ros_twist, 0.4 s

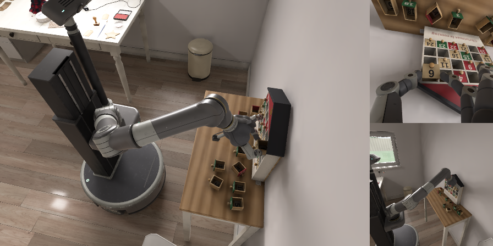R 779 -107 269, 66 16 -74, -19 98 4, 41, tips 0 -34 175, 30 111 168, 0 30 178, -30 111 168. Base. Camera 627 -616 1050, -14 56 -81, 97 24 -1

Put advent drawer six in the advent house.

twist: {linear: {x: 0.040, y: 0.010, z: -0.003}, angular: {x: -0.02, y: 0.01, z: -0.17}}
gripper: {position: 0.026}
thumb: {thumb_x: 0.000, thumb_y: 0.000, thumb_z: 0.000}
index: {index_x: 0.000, index_y: 0.006, index_z: -0.005}
middle: {middle_x: 0.000, middle_y: 0.000, middle_z: 0.000}
ring: {ring_x: 0.000, ring_y: 0.005, ring_z: -0.005}
cmd_vel: {linear: {x: 0.000, y: 0.000}, angular: {z: 0.000}}
